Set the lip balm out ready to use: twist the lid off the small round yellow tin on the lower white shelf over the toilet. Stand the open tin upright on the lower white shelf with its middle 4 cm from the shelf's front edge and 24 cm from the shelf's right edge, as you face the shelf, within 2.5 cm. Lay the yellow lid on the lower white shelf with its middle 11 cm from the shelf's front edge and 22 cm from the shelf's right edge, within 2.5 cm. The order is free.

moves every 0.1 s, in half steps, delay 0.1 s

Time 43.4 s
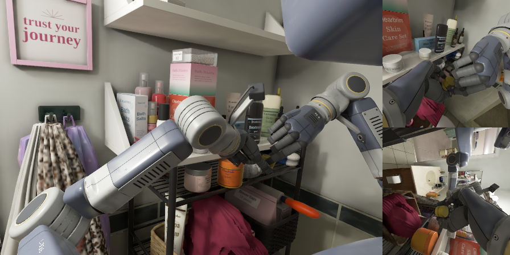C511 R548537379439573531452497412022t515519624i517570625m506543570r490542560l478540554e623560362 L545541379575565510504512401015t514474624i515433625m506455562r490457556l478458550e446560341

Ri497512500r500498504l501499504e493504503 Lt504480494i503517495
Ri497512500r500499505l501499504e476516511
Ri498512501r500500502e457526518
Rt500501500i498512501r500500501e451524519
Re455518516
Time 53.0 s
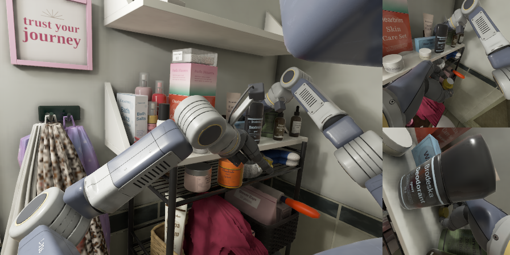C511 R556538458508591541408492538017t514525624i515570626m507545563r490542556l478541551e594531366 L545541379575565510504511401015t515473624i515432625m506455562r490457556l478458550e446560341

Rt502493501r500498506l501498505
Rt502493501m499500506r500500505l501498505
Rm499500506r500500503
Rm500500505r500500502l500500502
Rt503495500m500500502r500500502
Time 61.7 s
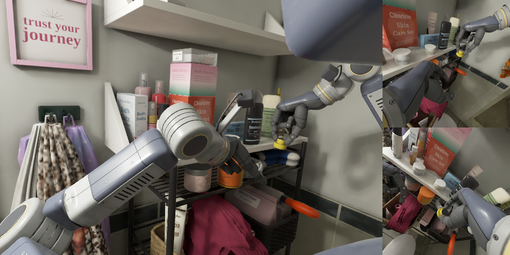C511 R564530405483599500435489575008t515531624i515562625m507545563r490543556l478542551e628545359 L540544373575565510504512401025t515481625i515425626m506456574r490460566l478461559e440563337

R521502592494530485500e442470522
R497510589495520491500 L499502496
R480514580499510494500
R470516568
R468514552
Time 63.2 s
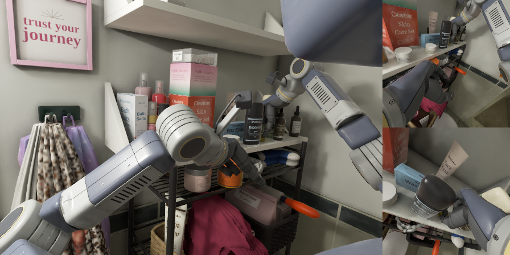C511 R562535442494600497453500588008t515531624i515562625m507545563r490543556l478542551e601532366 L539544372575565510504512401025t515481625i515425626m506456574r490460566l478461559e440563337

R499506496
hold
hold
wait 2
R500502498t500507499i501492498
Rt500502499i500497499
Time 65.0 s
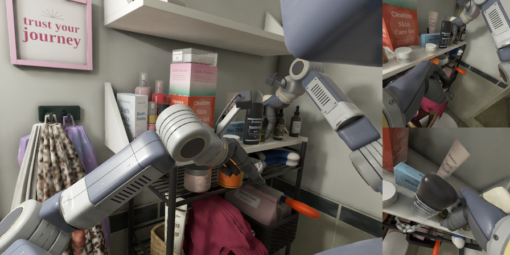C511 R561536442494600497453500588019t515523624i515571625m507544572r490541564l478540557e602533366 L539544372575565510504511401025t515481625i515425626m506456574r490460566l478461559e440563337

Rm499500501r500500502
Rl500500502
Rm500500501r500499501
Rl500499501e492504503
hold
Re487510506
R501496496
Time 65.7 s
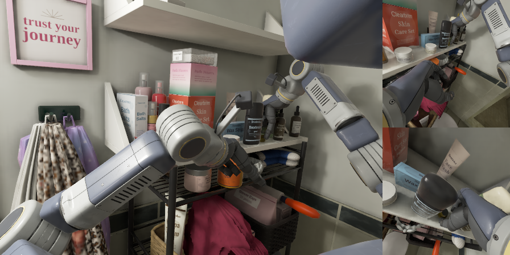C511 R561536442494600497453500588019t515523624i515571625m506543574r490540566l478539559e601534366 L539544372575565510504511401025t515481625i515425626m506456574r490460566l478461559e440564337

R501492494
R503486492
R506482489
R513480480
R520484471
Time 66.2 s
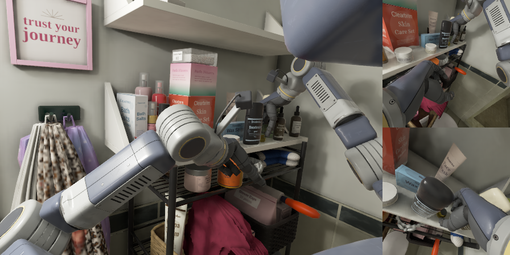C511 R562533441494600497453500588019t515523624i515571625m506543574r490540566l478539559e599532366 L539544372575565510504511401025t515481625i515425626m506456574r490460566l478461559e440563337

R532490458
R542492447
R547492442e558520488
R549494440e559518484
R546496446
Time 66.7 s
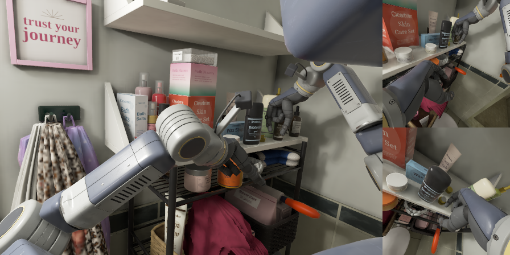C511 R571529430494600498453499588019t515523624i515571625m506543574r490540566l478539559e611537365 L539544372575565510503511401025t515481625i515425626m506456574r490460566l478461559e440564337

R537498457
R525498467
R517500478
R510500485
hold
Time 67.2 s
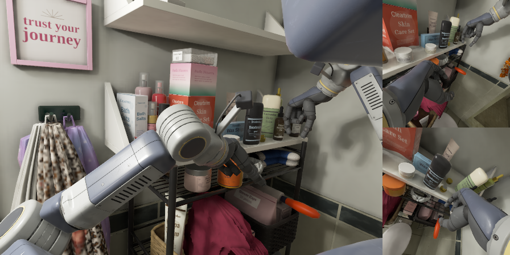C511 R581528420494600497453500588019t515523624i515571625m506543574r490540566l478539559e621540362 L539544372575565510504511401025t515481625i515425626m506456574r490460566l478461559e440563337

hold
hold
hold
hold
hold
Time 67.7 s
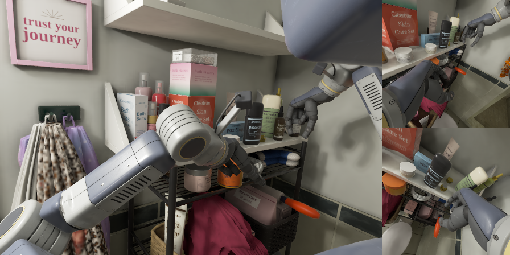C511 R581528419494600497453500588019t515523624i515571625m506543574r490540566l478539559e621540362 L539544372575565510504511401025t515481625i515425626m506456574r490460566l478461559e440563337

hold
hold
hold
hold
hold
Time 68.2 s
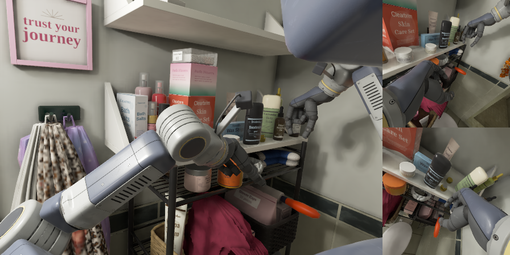C511 R581528419494600497453500588019t515523624i515571625m506543574r490540566l478539559e621540362 L539544372575565510504511401025t515481625i515425626m506456574r490460566l478461559e440563337

done
